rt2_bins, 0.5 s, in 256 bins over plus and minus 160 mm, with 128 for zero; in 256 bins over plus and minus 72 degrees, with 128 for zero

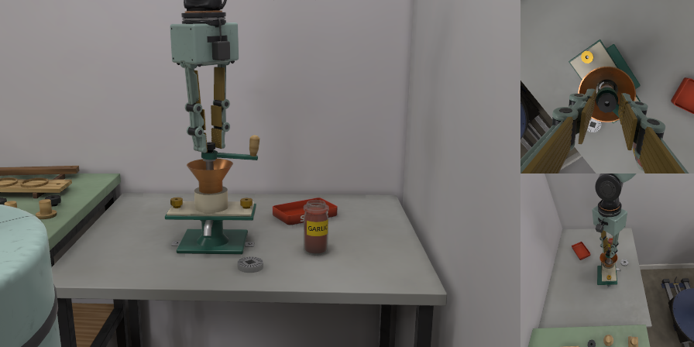R 444 -683 246, 0 0 -100, 5 -100 0, 37. Base. Camera -550 45 512, 72 -64 -27, -66 -75 -1

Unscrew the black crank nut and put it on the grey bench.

0 128 128 128 128 128 50 201 128 128 128
